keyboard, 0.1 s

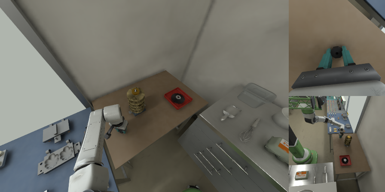R -149 632 236, 0 100 0, -97 0 26, 34. Base. Head -31 50. Camera 648, 0 77 64, 100 0 0

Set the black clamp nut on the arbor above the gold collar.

> r9 w1 q1 x33
